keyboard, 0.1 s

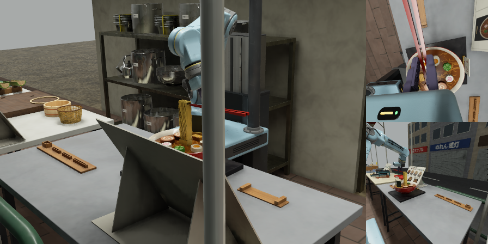R 65 302 1154, 32 89 -32, -72 0 -70, 14. Base. Camera 540, -1 29 96, 100 3 0

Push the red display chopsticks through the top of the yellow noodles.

> a2 r1 w2 x6
